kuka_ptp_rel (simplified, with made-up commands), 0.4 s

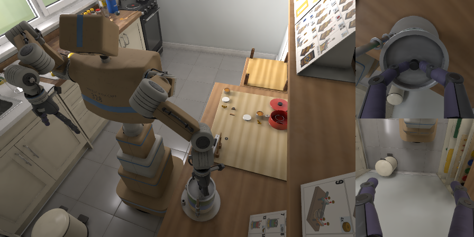R joints 153 -13 -123 72 -64 72 84, 345 -29 392, 0 0 -100, 0 100 0, 126, tips 0 -74 146, 0 74 147. L joints 125 7 119 104 49 25 15, 319 525 157, 0 0 -100, 80 60 1, 15, tips 0 15 145, 0 -16 145. Torso joints 576. Base. Camera 656 598 957, -62 -27 -74, -32 94 -7

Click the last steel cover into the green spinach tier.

R: PTP_REL {A1 0.01, A2 0.05, A3 0.04, A4 0.06, A5 -0.02, A6 -0.04, A7 0.01}
L: PTP_REL {A1 0.02, A2 -0.03, A3 -0.01, A4 0.05, A5 0.00, A6 -0.02, A7 -0.01}
L: GRIP(36.7)
L: SET_thumb({thumb_x 0.0, thumb_y 9.5, thumb_z 1.4})
L: SET_index({index_x 0.0, index_y -8.2, index_z 1.3})
